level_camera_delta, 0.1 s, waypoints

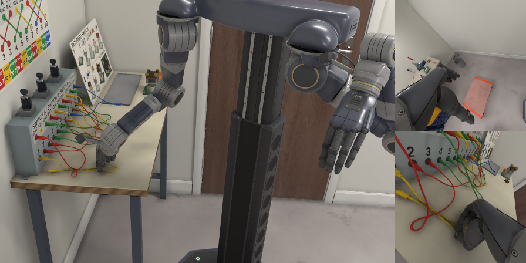R -313 890 1242, -21 98 -5, -22 0 97, 0, tips 18 37 106, 20 49 107, 6 45 63, -10 42 56, -22 42 51. L 321 480 765, 0 100 0, 58 0 81, 96, tips 15 12 123, 21 -106 124, 4 -106 125, -13 -107 122, -28 -104 102. Base. Camera 885, 2 50 87, 100 -5 0

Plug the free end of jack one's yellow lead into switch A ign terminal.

R508502501500500500501t501512494i502489492m500500500r500500500l501499501 L499500500500500500500 B500500500
